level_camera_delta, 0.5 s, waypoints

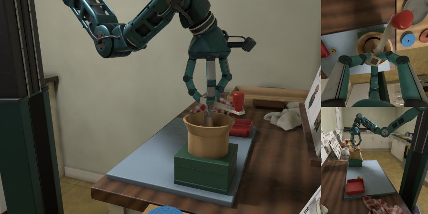R 111 154 638, 3 100 -2, -89 2 -45, 26, tips 0 -19 151, 19 11 152, -20 12 151. Base. Camera 380, 0 27 96, 100 2 0

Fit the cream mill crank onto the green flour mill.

R496515500488500482486t500524487i464481473m533486478 B500500499
